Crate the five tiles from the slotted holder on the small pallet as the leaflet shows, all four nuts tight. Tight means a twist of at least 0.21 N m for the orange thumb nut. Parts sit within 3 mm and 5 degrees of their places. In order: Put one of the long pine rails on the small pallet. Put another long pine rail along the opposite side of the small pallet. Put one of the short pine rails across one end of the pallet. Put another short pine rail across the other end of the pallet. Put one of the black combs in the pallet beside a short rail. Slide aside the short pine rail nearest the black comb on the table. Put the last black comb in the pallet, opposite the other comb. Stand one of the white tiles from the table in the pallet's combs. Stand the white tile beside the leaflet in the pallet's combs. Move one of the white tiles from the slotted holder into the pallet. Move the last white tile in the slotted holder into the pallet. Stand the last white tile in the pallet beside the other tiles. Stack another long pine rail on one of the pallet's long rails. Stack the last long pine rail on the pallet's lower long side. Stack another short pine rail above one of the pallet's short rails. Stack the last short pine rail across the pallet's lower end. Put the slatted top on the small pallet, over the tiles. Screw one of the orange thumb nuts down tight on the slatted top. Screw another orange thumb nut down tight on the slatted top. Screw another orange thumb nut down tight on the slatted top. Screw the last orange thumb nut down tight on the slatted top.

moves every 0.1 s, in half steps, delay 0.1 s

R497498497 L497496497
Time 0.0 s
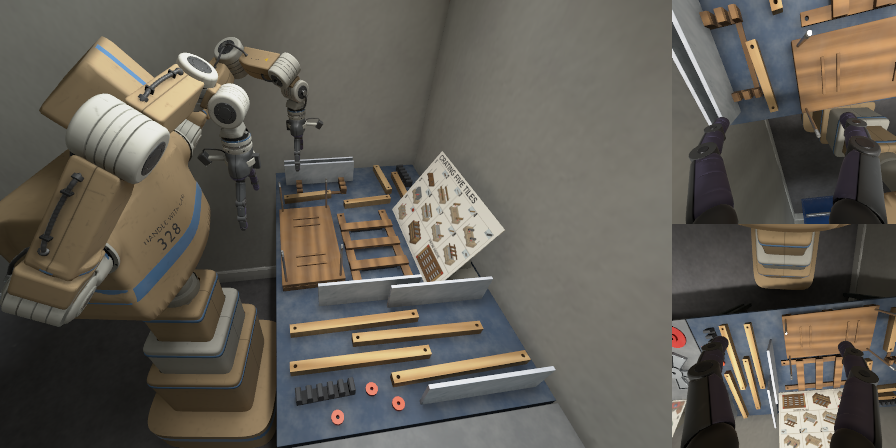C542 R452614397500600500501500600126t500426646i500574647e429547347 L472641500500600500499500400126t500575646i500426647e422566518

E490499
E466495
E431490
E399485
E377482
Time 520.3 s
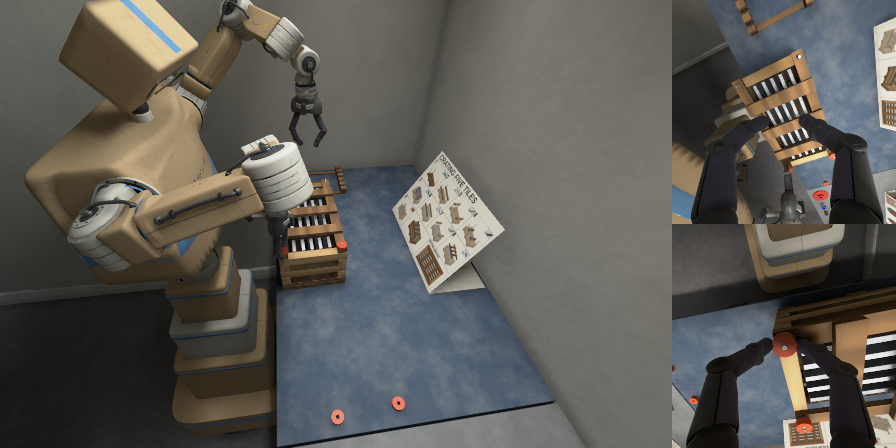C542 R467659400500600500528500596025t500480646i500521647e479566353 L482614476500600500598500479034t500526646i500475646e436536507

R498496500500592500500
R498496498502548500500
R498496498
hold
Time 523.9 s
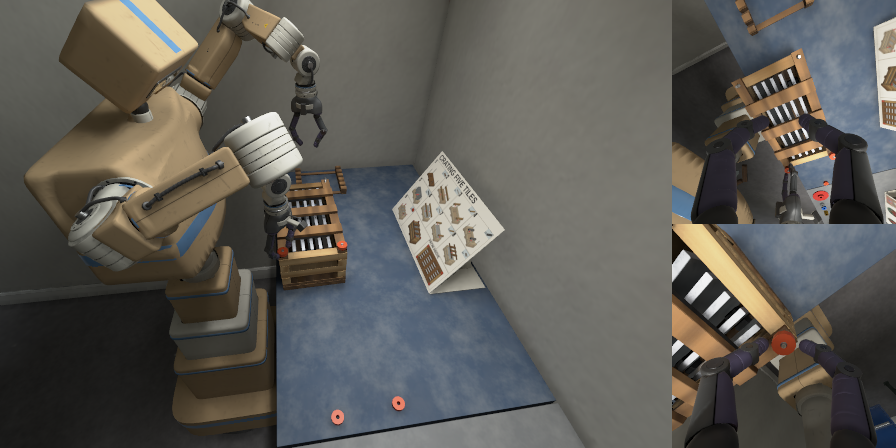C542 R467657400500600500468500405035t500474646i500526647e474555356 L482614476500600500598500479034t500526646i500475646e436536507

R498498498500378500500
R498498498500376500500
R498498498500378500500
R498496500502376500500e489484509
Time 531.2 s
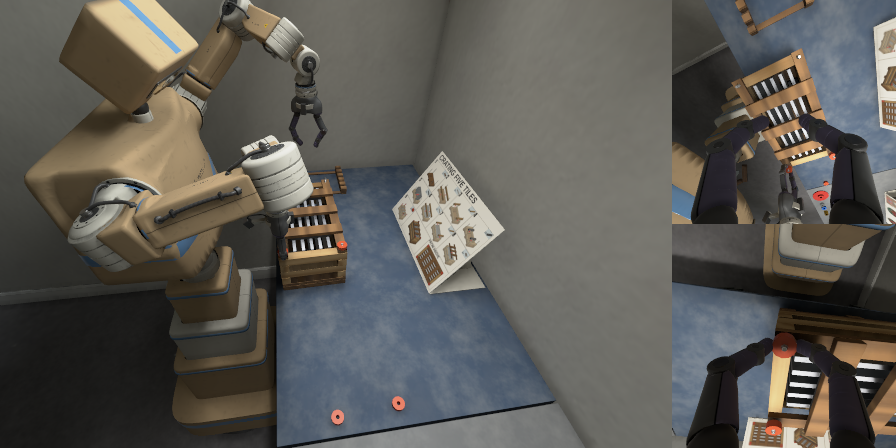C542 R467659400500600499478501598022t500481646i500519646e479566354 L482614476500600500598500479034t500526646i500475646e436536506

hold
hold
Rt500517493i500477490
Rt500506498i500492497
Rt500499500i500501500
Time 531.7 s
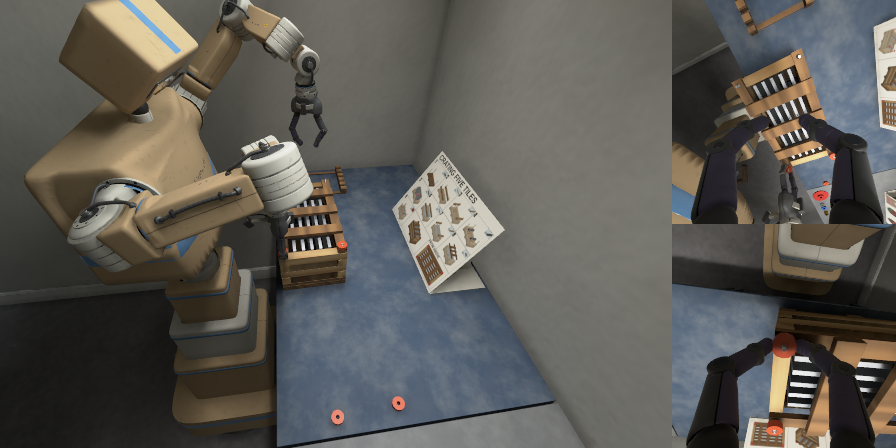C542 R467659400500600499478501598023t500480646i500520646e479566354 L482614475500600500598500479034t500526646i500475646e436536506

R498498498t500497500i500503500
Rt500496500i500504500
Rt500497500
Ri500503500
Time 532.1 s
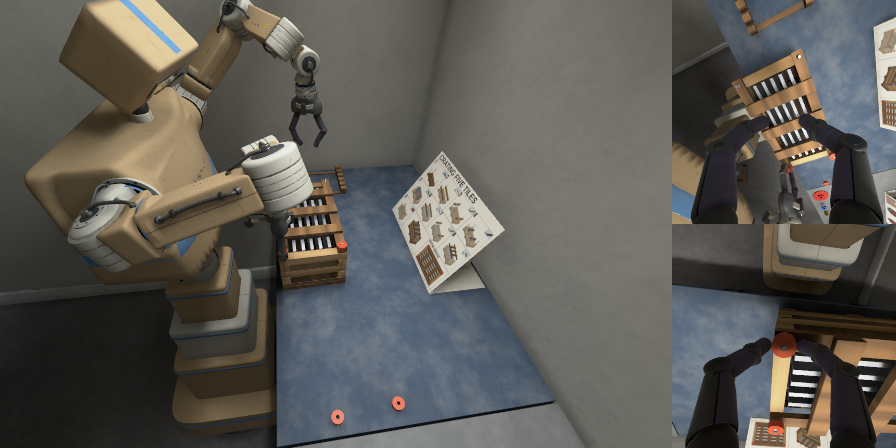C542 R467659400500600499480501598031t500476646i500523646e479566354 L482614476500600500598500479034t500526646i500475646e436536506

hold
hold
Ri500502501
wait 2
R498488498
R498478498
R498464496t500499500
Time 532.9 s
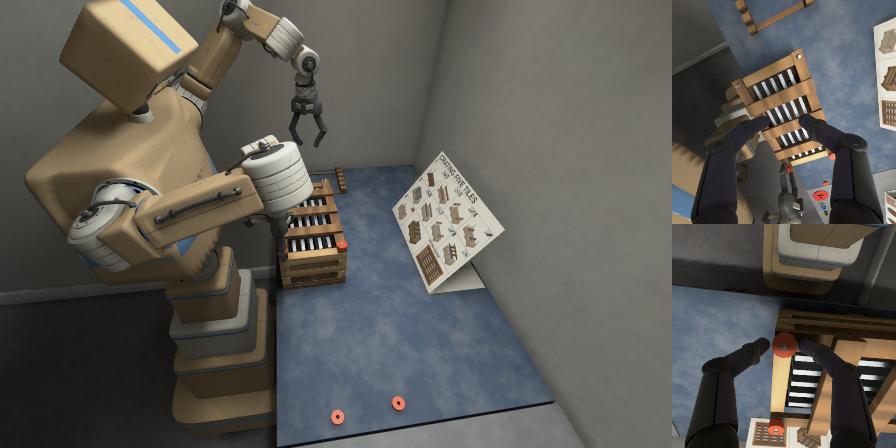C542 R467658400500600499480501598033t500475646i500525647e478564353 L482614476500600500598500479034t500526646i500475646e436536506

R503456488t500496500i500502500
R517464451500494500500
R534480412500486500500e498484408
R545492387500482500500e495492388
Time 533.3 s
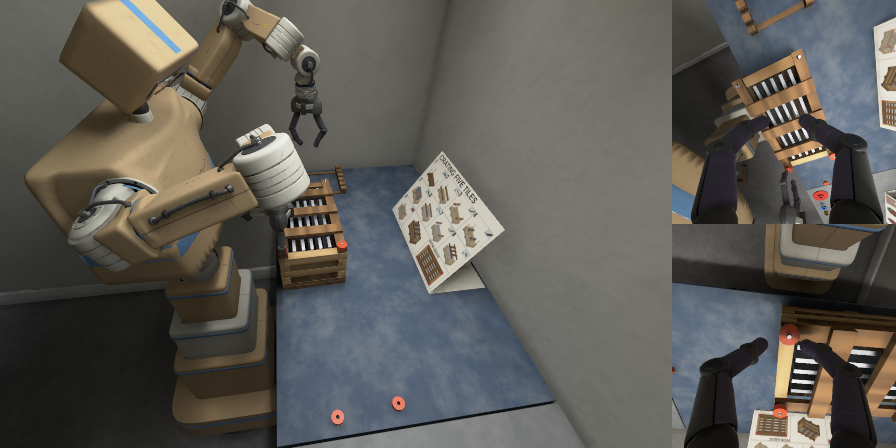C542 R469651394500600499477501597038t500472646i500527647e478560342 L482614476500600500598500479034t500526646i500475646e436536507

R547496385500482500500e487498387
R545498385498484500500
R543498387498484500500e469500398
R543498389498484500500e462494406
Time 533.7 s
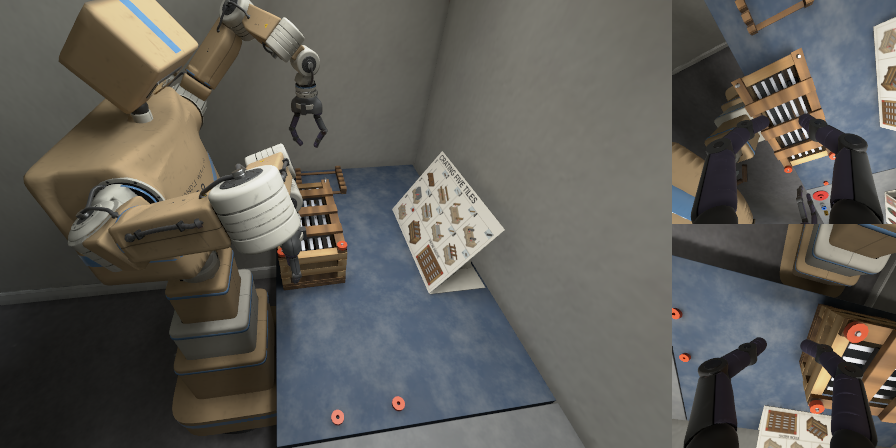C542 R479651370500600500465500594039t500471646i500527647e473560319 L482614475500600500598500479034t500526646i500475646e436536507

R545498387500482498500e458500410
R545496387500482498500
R547496385498482498500
R545498389498482500500
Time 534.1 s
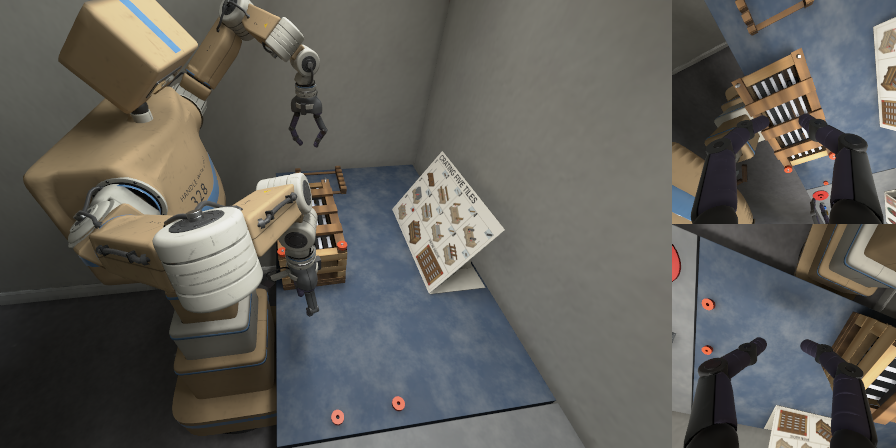C542 R489651347500600501454499589039t500471646i500527647e464561301 L482614475500600500598500479034t500526646i500475646e436536507

R547498389498482500500
R545496389498484498500e472510466
R545498389498484498500
R540504401498484498500
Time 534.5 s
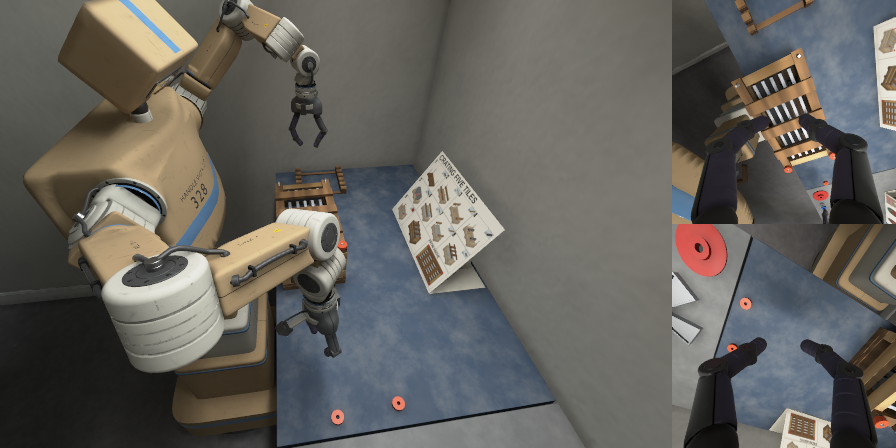C542 R498651324500600501444499583039t500471646i500527647e457565292 L482614475500600500598500479034t500526646i500475646e436536507

R535516416498486498500
R526538438496490498500
R518560461496494498500
R509580483e518554499
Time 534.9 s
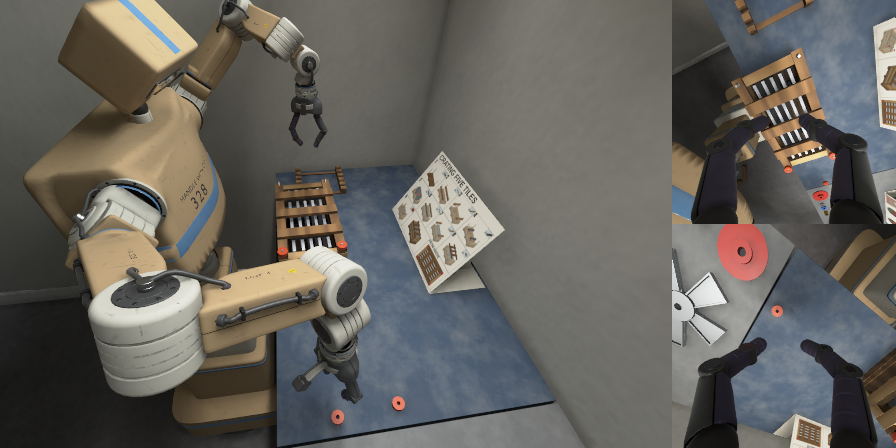C542 R505657308499600501437499577039t500471646i500527647e458569290 L482614475500600500598500479034t500526646i500475646e436536507

R502590496e518564499
R498596502e518572501
R498590504e519558509
R496574504
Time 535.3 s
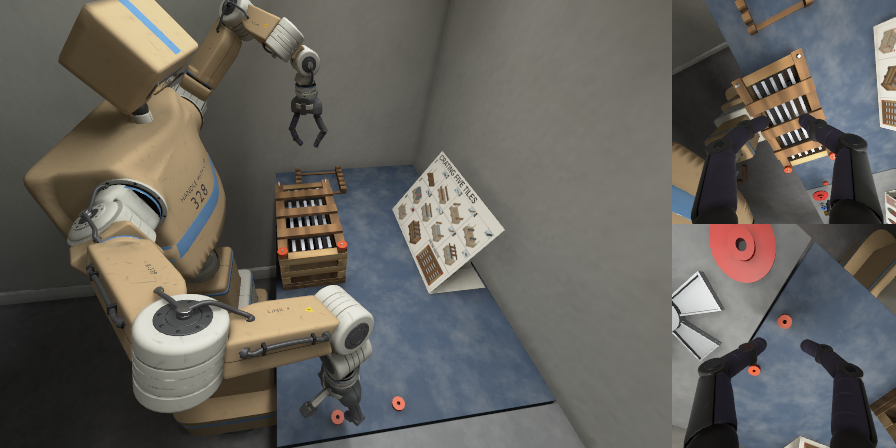C542 R506676306499600500436500577039t500471646i500527647e461582290 L482614475500600500598500479034t500526646i500475646e436536507

R498554504
R498526504
R498508502
hold
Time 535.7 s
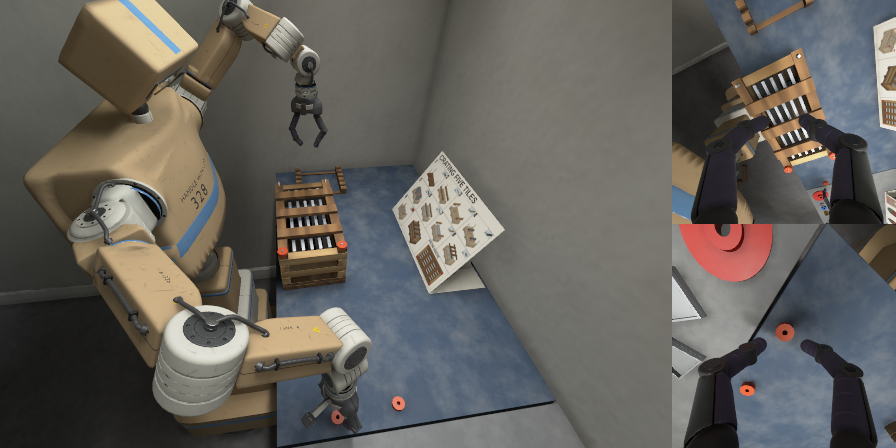C542 R506686306500600500436500577039t500471646i500527647e462586291 L482614475500600500598500479034t500526646i500475646e436536507

hold
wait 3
R496494506
hold
R498496504
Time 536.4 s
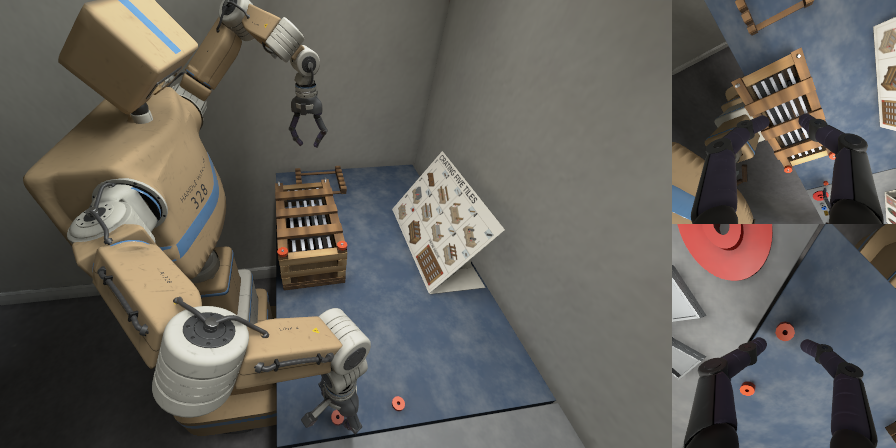C542 R506686307500600500436500577039t500471646i500527647e462586291 L482614475500600500598500479034t500526646i500475646e436536507

hold
hold
R498516502
R498536502
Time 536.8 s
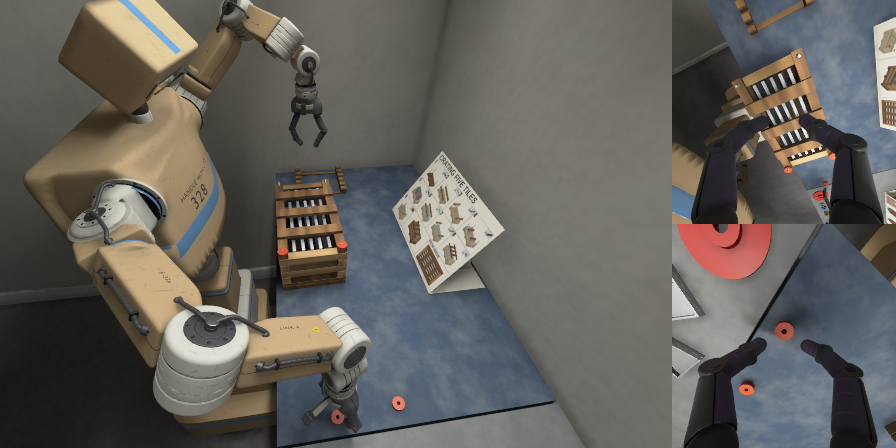C542 R506687307500600500436500577039t500471646i500527647e463587292 L482614475500600500598500479034t500526646i500475646e436536507

R498546502
R498542502e509534511
R498530502e505530508
R498518502
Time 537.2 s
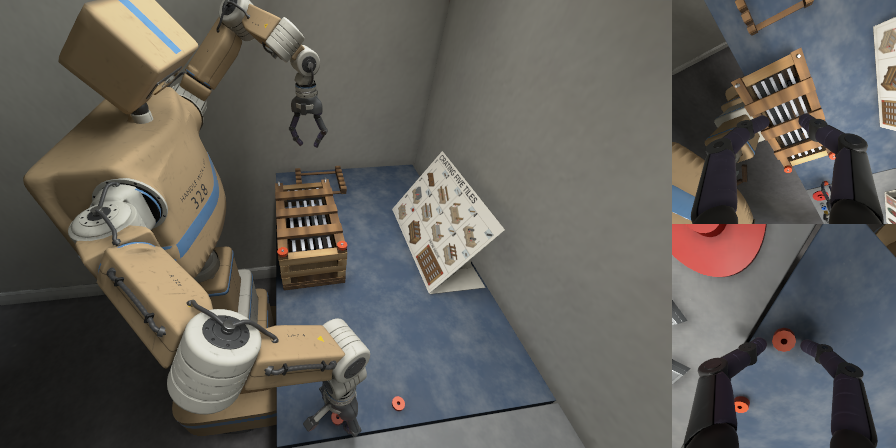C542 R506696307500600500436500577039t500471646i500527647e464593294 L482614475500600500598500479034t500526646i500475646e436536507

R498508502
hold
hold
Ri500501500
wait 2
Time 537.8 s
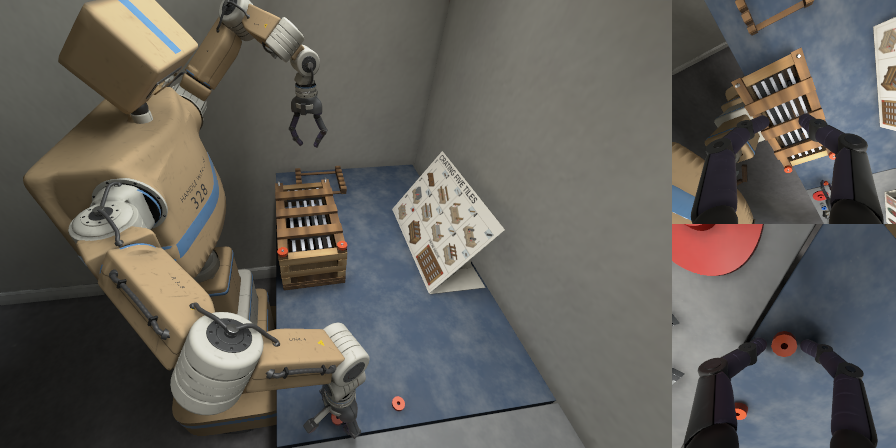C542 R506698307500600500436500577039t500471646i500528647e465594294 L482614475500600500598500479034t500526646i500475646e436536507

R496496500502500500500
hold
hold
hold
Rt500511500i500489500
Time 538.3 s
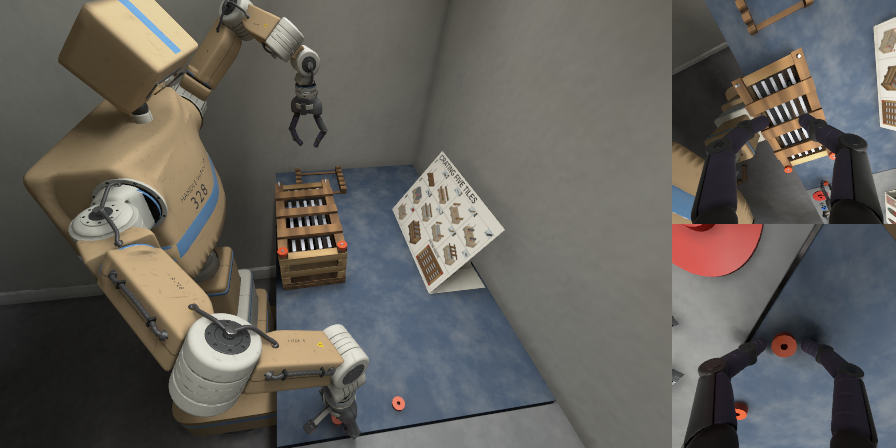C542 R506698307500600501436500577040t500471646i500528647e464594294 L482614475500600500598500479034t500526646i500475646e436536507

Rt500504499i500494499
Rt500504500i500496500
Rt500502500i500498500
Rt500506499i500493498
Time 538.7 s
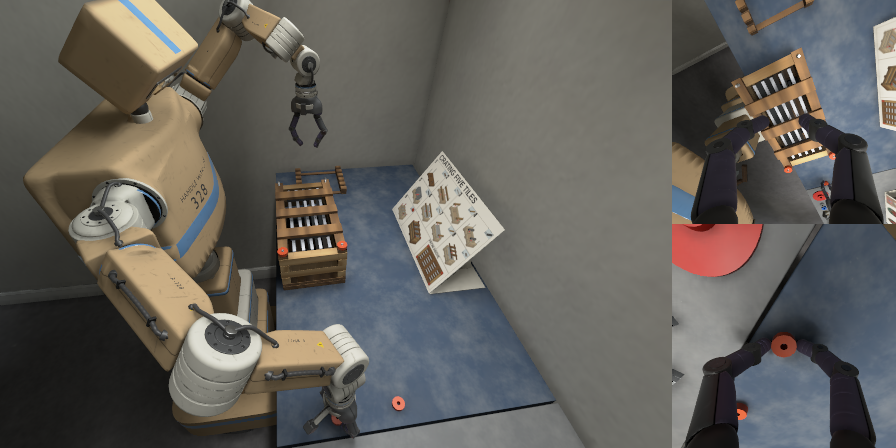C542 R506698307500600501436500577027t500478646i500522647e464594294 L482614475500600500598500479034t500526646i500475646e436536507

Rt500504500i500496500
Rt500503499i500496499
Rt500507498i500490497
Rt500511496i500483494
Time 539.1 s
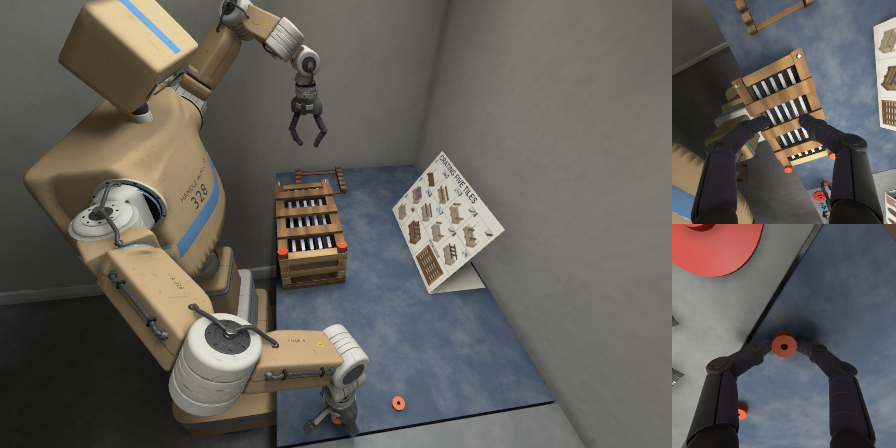C542 R506698307500600501436500577024t500480646i500521647e464594294 L482614475500600500598500479034t500526646i500475646e436536507

Rt500510496i500484494
Rt500511496i500483494
hold
hold
R498488502
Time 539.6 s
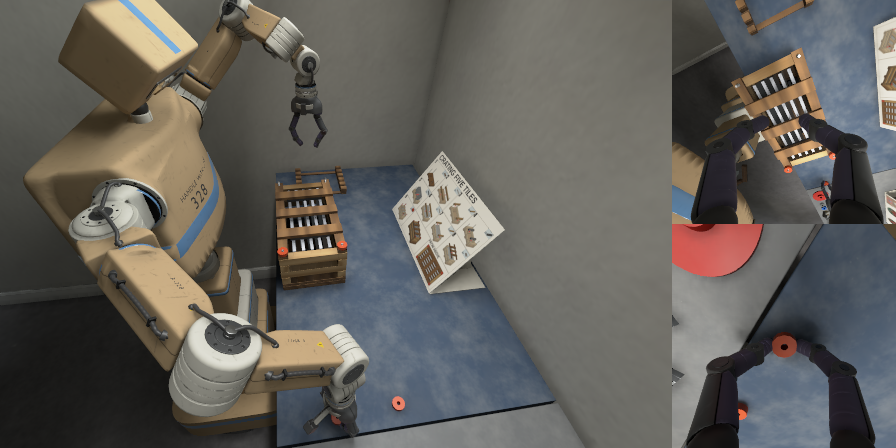C542 R506698307500600501436500577022t500481646i500520646e464594294 L482614475500600500598500479034t500526646i500475646e436536507

R498476502
R498458502
R496442502
R496428502
